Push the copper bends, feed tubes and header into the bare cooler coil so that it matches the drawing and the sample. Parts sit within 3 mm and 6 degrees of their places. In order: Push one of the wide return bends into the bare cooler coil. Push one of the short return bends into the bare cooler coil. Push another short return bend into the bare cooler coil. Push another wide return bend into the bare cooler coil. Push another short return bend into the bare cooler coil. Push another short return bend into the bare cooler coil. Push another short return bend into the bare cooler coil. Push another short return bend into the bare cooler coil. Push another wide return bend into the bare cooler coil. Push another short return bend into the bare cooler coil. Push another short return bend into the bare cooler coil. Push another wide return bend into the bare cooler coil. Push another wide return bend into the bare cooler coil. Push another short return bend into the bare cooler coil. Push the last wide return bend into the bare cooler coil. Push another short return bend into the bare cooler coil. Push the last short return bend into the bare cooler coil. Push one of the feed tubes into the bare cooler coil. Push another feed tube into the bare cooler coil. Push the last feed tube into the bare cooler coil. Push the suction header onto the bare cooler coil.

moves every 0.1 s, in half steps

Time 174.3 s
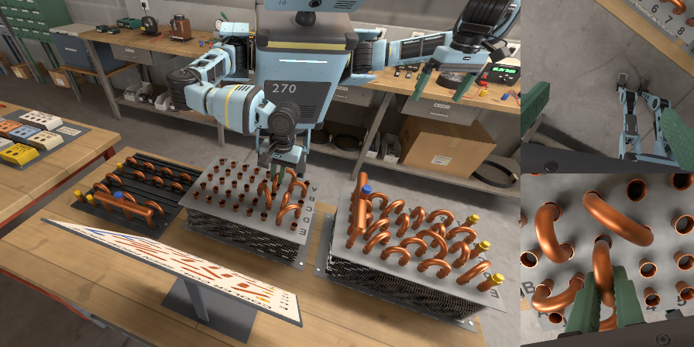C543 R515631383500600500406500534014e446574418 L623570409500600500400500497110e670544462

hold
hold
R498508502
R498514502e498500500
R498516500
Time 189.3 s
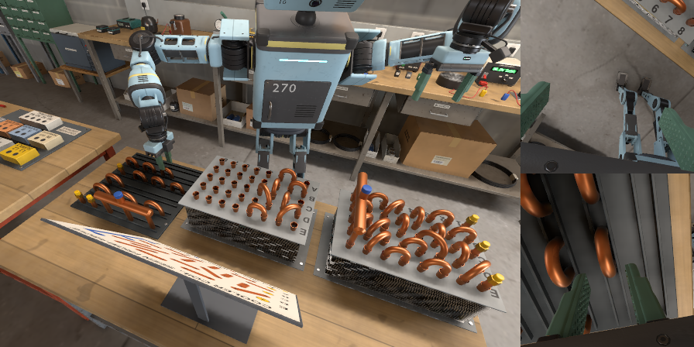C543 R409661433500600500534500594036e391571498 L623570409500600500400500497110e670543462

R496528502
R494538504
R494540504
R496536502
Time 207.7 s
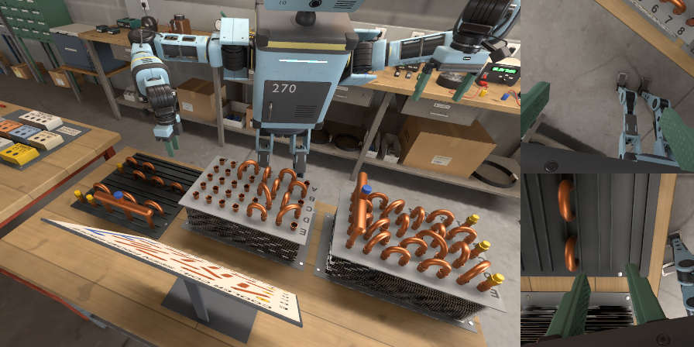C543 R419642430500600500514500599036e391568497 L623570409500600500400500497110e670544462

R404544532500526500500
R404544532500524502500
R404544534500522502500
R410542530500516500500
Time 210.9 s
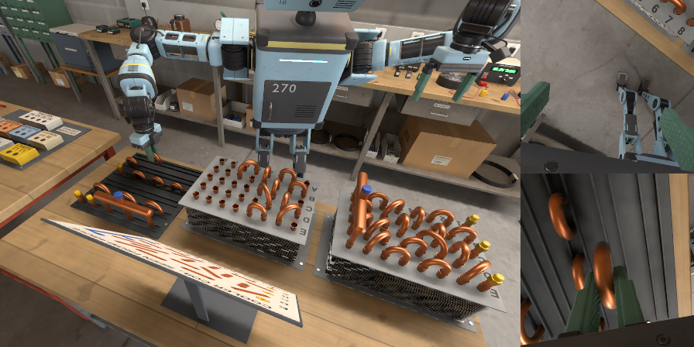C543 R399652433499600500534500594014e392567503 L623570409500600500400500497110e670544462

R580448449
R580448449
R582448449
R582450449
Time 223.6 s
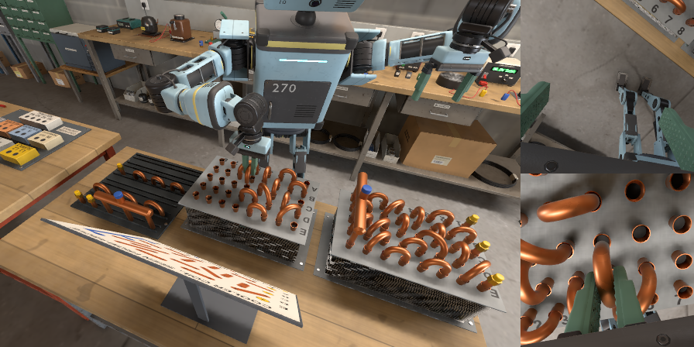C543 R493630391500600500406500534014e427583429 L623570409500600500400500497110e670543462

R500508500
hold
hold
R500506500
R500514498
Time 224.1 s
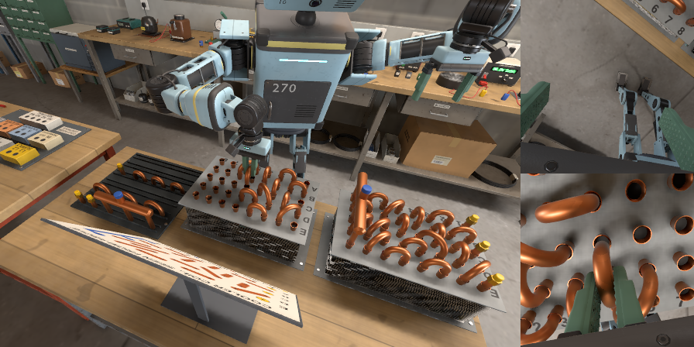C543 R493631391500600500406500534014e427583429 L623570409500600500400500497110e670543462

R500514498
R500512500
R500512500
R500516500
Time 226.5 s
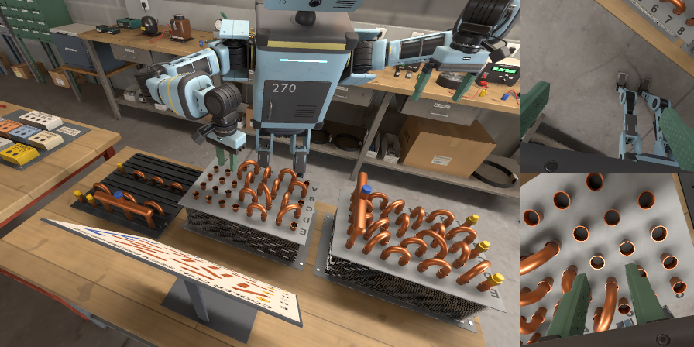C543 R474624389500600500419500558036e416580438 L623570409500600500400500497110e670543462

R442520496500538500500
R442522496500538500500
R442524496500536500500e474498530
R444526496500536500500
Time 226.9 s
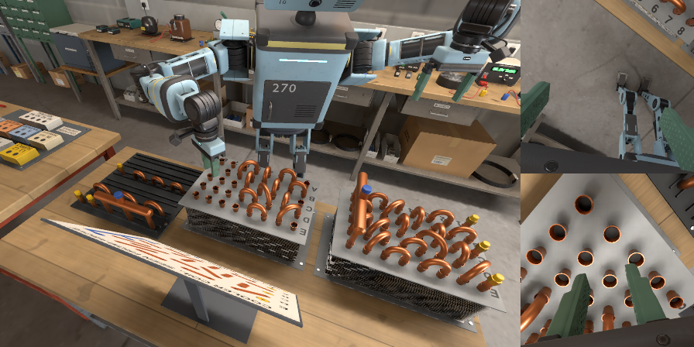C543 R463628389500600500436500577036e410580445 L623570409500600500400500497110e670543462

R446526496500538500500
R446526494500538500500
R444526494500536500500
R444528496500536500500
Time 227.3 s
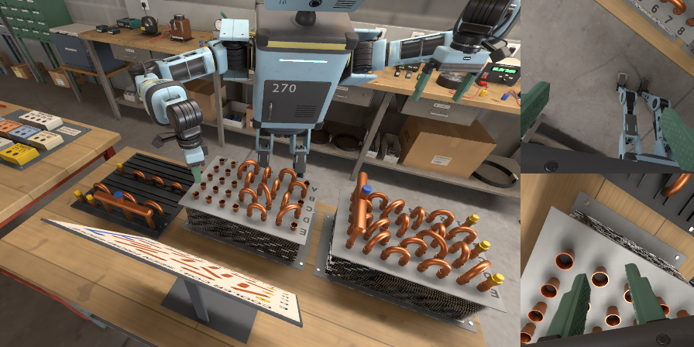C543 R450634388500600500463500593036e406581450 L623570409500600500400500497110e670543462

R446528496500538500500
R446530496500538500500
R446530496500538502500
R446528496500536502500
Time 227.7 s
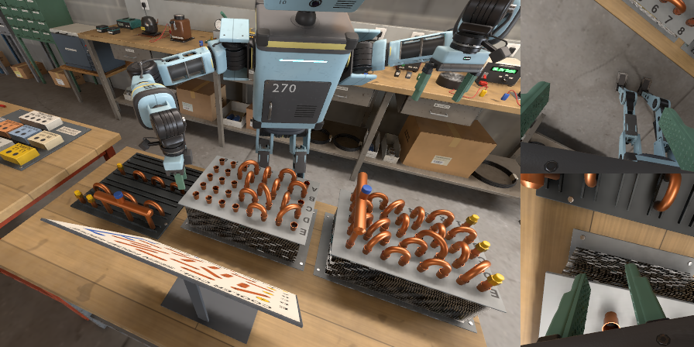C543 R438640387500600500491500600036e403582455 L623570409500600500400500497110e670543462

R444528494500536500500
R444528494500538500500
R444530496500538500500
R440532496498536500500
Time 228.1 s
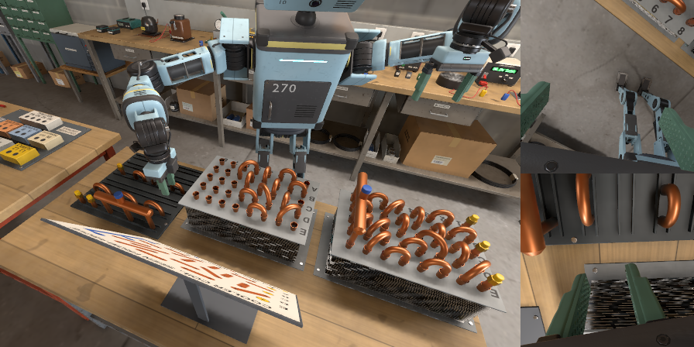C543 R426647386500600500519500598036e402583458 L623570409500600500400500497110e670543462

R436538496498528500500
R438542496500518500500
R456542497
R480536497500502502500
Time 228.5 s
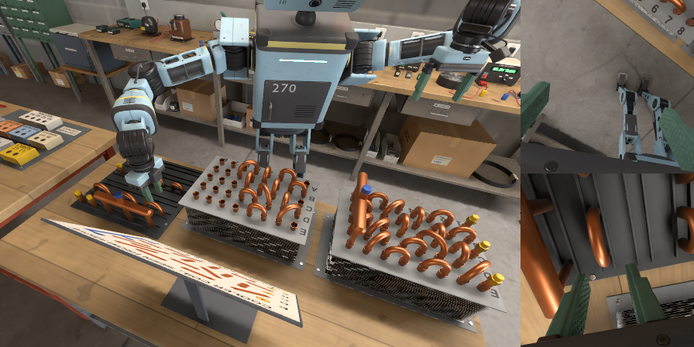C543 R413655386500600500534500594036e401585459 L623570409500600500400500497110e670543462

R496520498
R500506500
hold
hold
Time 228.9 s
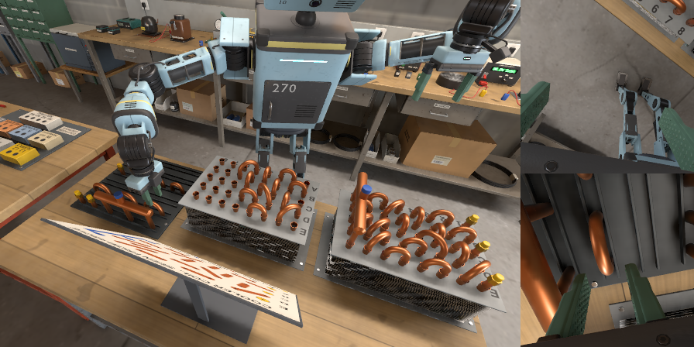C543 R413658385499600500534500594036e402586459 L623570409500600500400500497110e670543462

R498514500
R494528500
R492538501e504508494
R490540501e504506494
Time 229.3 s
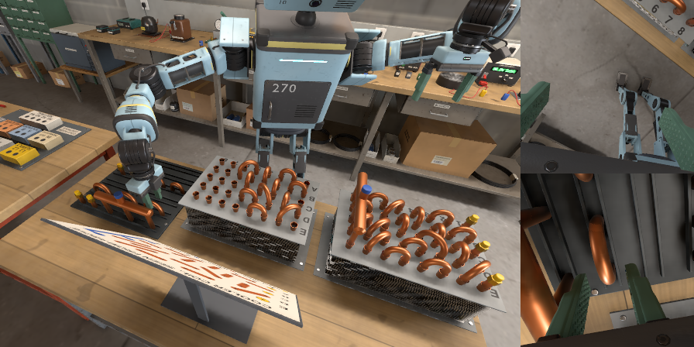C543 R412663385499600500534500594036e402588459 L623570409500600500400500497110e670543462

R492534501
R494528502
R496516500
hold
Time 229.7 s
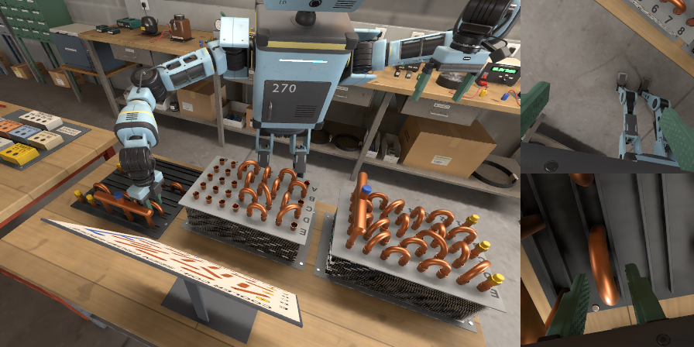C543 R410669386500600500534500594036e403589458 L623570409500600500400500497110e670543462

hold
R500498500500500500464
hold
R500500500
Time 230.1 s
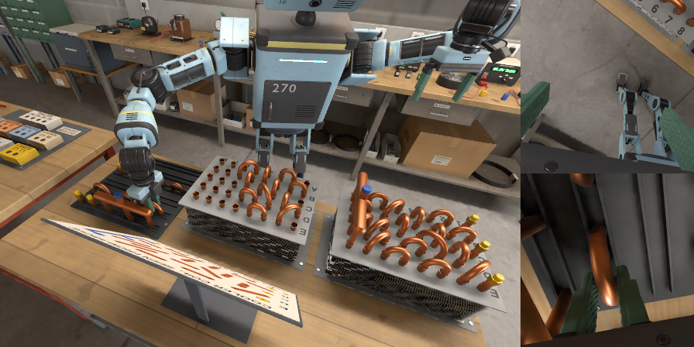C543 R410669386500600500534500594015e403589458 L623570409500600500400500497110e670543462

hold
R500498500
R500482500
R502460500
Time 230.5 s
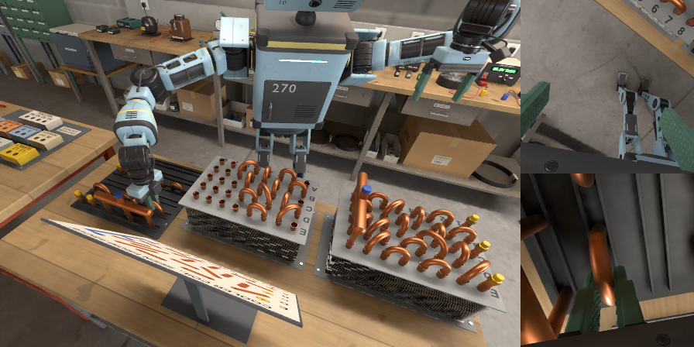C543 R410666386499600500534500594014e403589458 L623570409500600501400500497110e670544462

R506434498
R512414499500498500500
R524406498500488500500
R538410495500478498500
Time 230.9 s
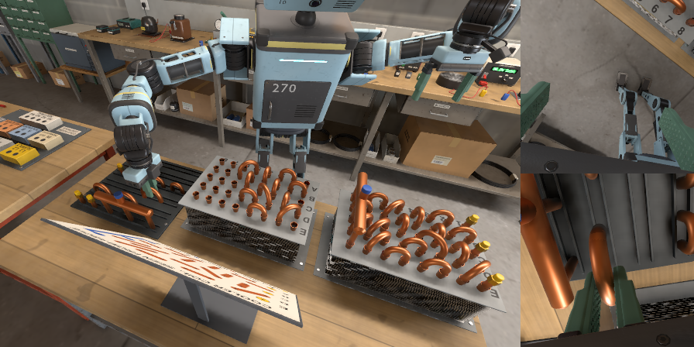C543 R414648385500600499528501596014e401583460 L623570409500600500400500497110e670543462

R553418492502472500500
R565428490502468500500
R575438489500464500500
R581446487500464500500
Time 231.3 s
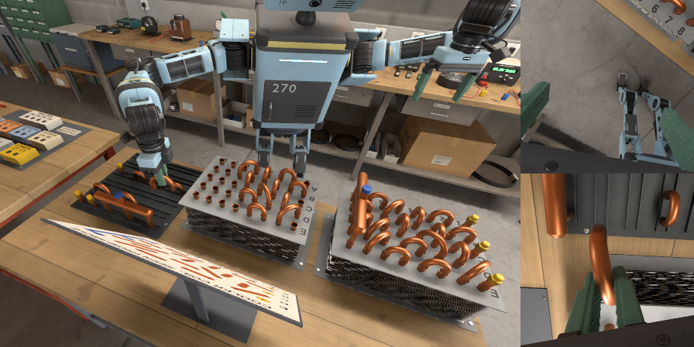C543 R429633383500600499503501600014e402580456 L623570409500600501400500497110e670543462

R585452486500466500500
R589460486500466500500e527490456
R593468486500464500500e531490452
R593476486502464500500
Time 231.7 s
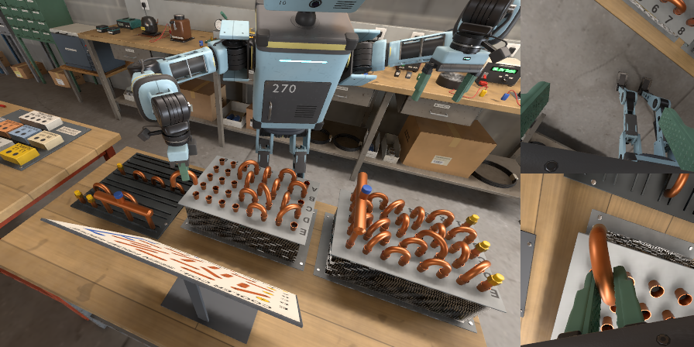C543 R448625380500600499477500597014e408578446 L623570409500600501400500497110e670544462

R595484486502466500500
R595490484500470498500
R587502486500478498500
R573512489500488500500
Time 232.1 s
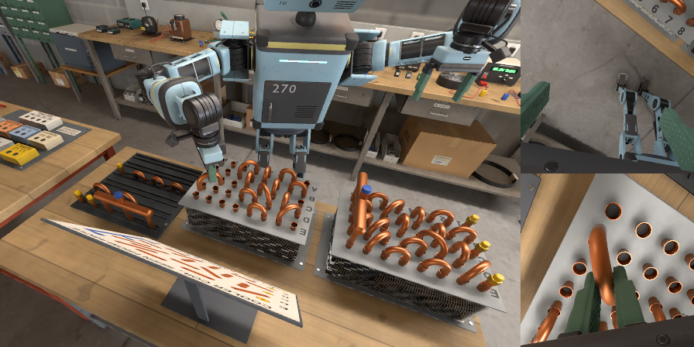C543 R466624377500600500459500591014e418579435 L623570409500600500400500497110e670544462

R544522495
R518526499
R504518500
hold
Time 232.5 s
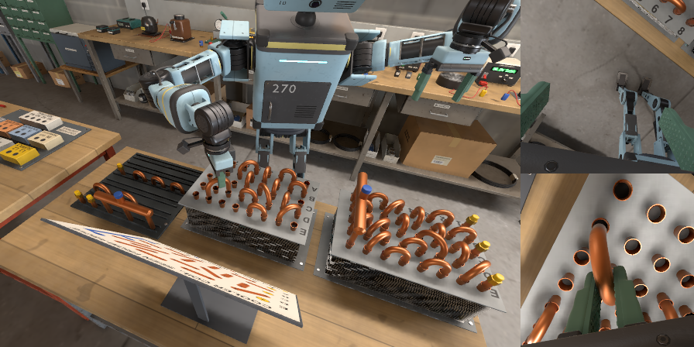C543 R472628376500600500458500591014e421581433 L623570409500600500400500497110e670544462

hold
hold
R498508500
R496514500
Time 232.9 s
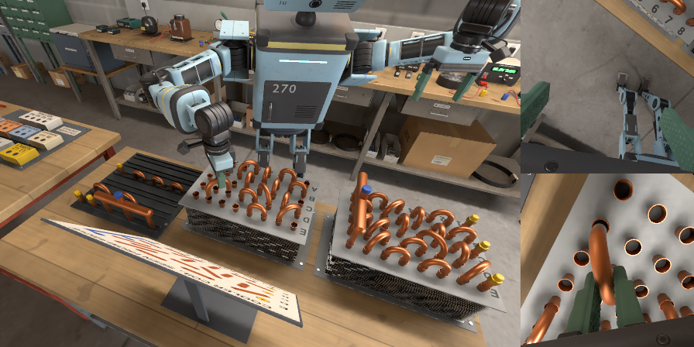C543 R472629376500600500458500591014e421581433 L623570409500600500400500497110e670544462

R498514500
R500512500
R500514500
R500516500
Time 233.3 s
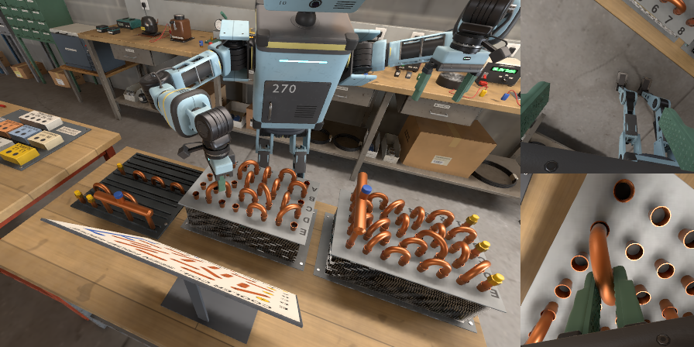C543 R471632376500600500458500591014e421583433 L623570409500600500400500497110e670544462

R500516500
R500518500
R500512500
hold
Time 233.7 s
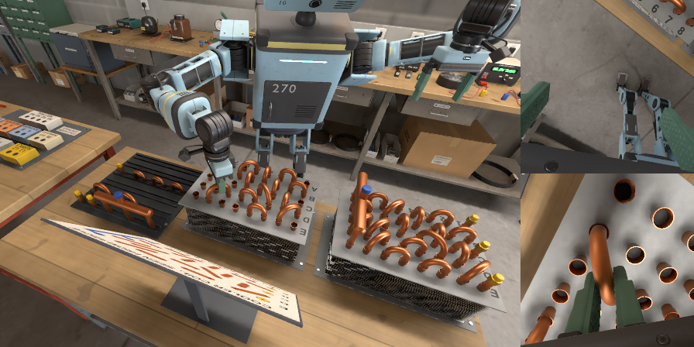C543 R471634376500600500458500591014e421584433 L623570409500600500400500497110e670544462

hold
R500506500500500500510
R500506500500500500508
hold
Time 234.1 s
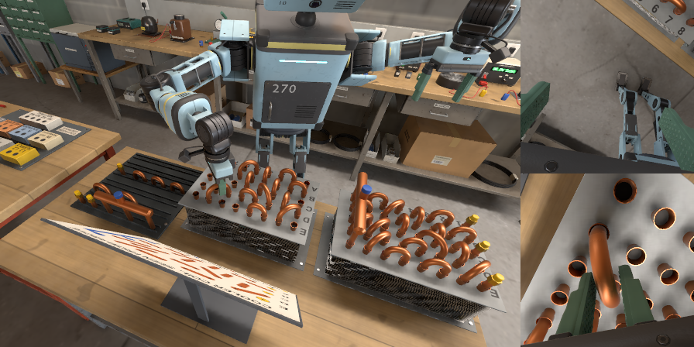C543 R471635376500600500458500591022e421584433 L623570409500600501400500497110e670544462

R500500500
R500496500
R500480500
R500460500500500500514
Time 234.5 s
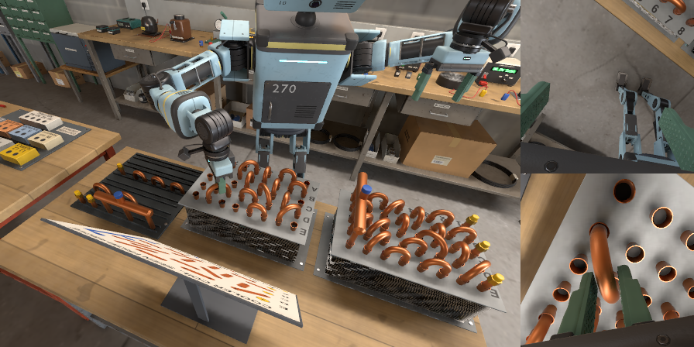C543 R471632376500600500458500591022e421583433 L623570409500600500400500497110e670544462

R496444502
R484438503
R451450511500506500500
R415472518500514500500
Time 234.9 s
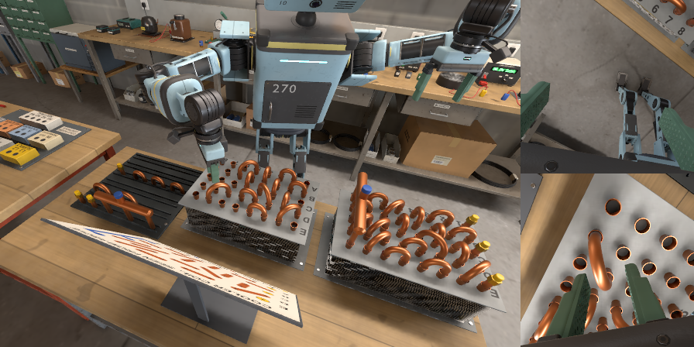C543 R464621378500600500460500592036e418579435 L624570409500600500400500497110e670544462

R394496521500522500500
R392516523500528500500
R396532521500530500500e452498563
R398538521500530500500
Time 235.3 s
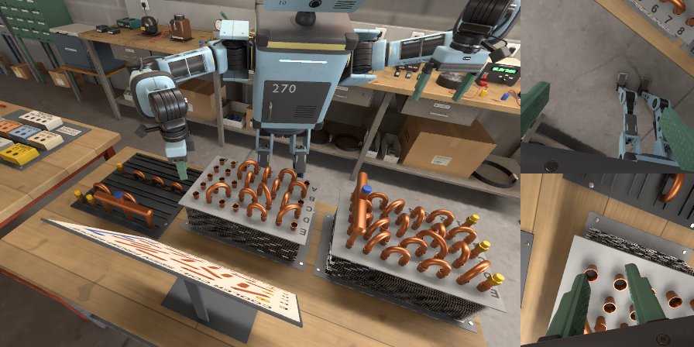C543 R444624382500600499477501597036e407578448 L623570409500600500400500497110e670544462

R398544521502532500500
R400550521502532500500
R400550519500532500500
R402550519498532500500
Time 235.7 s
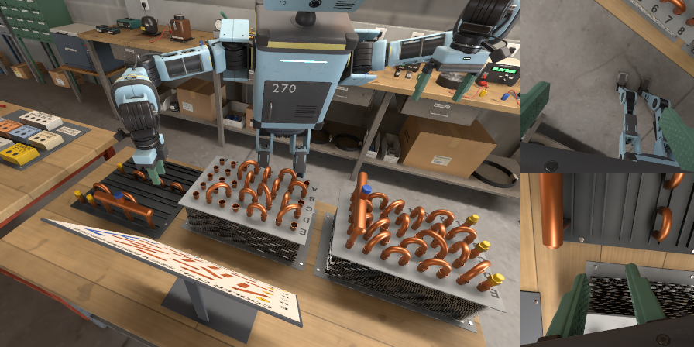C543 R419635387500600500504500600036e400579460 L623570409500600500400500497110e670544462

R402550519500530500500
R402552521500530500500
R402552519500530500500
R404552520500528502500
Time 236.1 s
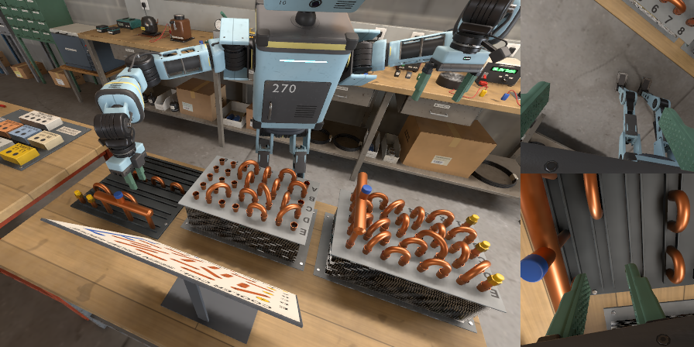C543 R398647392500600500527500596036e397580467 L623570409500600500400500497110e670544462

R415550518500520502500
R429548515500512500500
R455542509
R480536505
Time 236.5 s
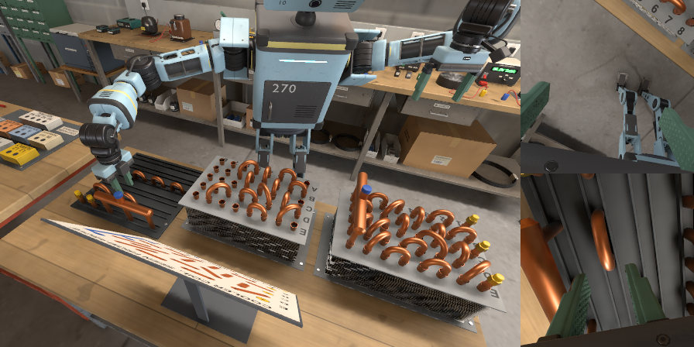C543 R385656395501600500534499594036e397582468 L623570409500600500400500497110e670544462

R494520502
hold
R500500500
hold
R500502500
R498514500
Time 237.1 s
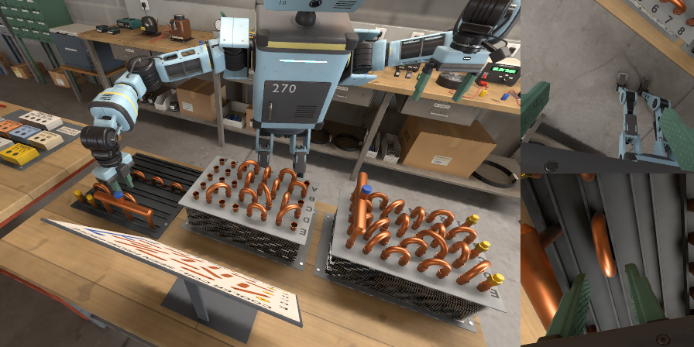C543 R385658395500600500534500594036e397583468 L623570409500600500400500497110e670544462

R496526502
R496536504
R496538504e505506492
R496536502
